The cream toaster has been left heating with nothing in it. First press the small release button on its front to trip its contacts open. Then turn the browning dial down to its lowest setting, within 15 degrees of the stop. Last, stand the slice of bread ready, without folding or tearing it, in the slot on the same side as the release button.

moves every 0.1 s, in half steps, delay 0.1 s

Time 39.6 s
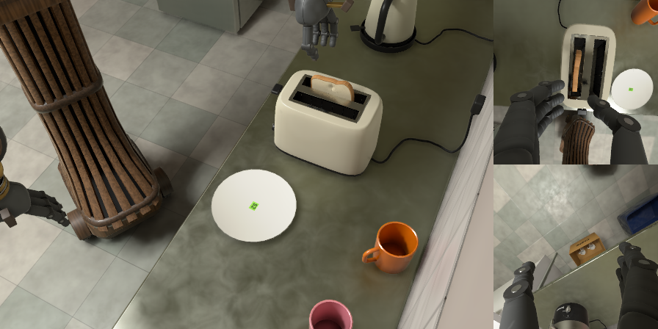C554 R381725377500600500585500553126t500425645i523574647m500574647r477574647e338695446 L537711489520597490453500412036t500528645i523474647m500474647r477474647e471693549

hold
hold
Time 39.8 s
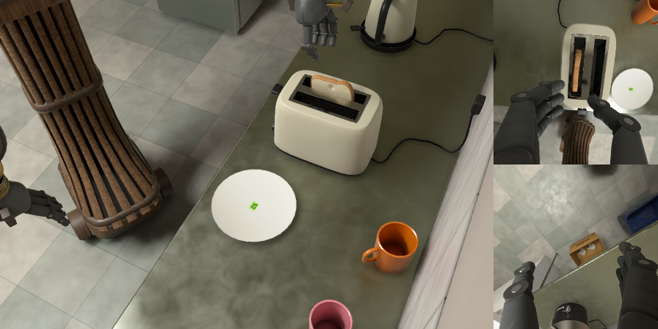C554 R381725377500600500585500553126t500425645i523574647m500574647r477574647e338695446 L537711489520597490453500412036t500528645i523474647m500474647r477474647e471693549

hold
hold
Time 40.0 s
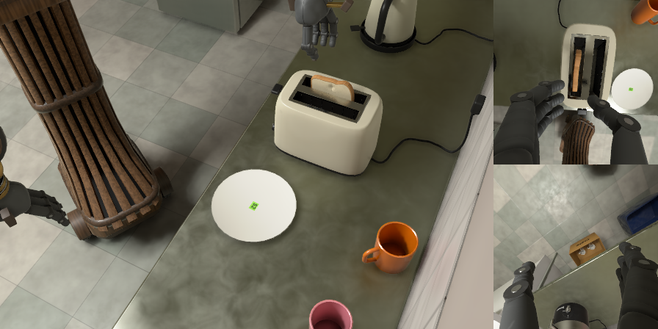C554 R381725377500600500585500553126t500425645i523574647m500574647r477574647e338695446 L537711489520597490453500412036t500528645i523474647m500474647r477474647e471693549

hold
hold
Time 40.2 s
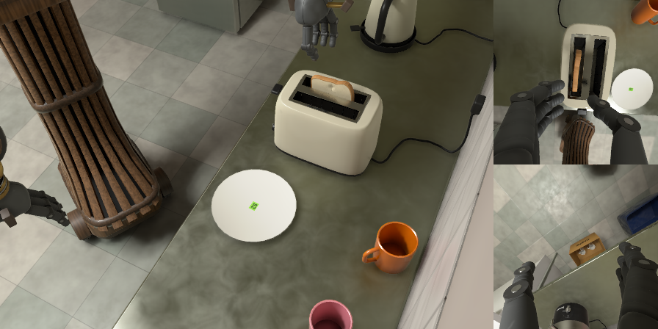C554 R381725377500600500585500553126t500425645i523574647m500574647r477574647e338695446 L537711489520597490453500412036t500528645i523474647m500474647r477474647e471693549

done
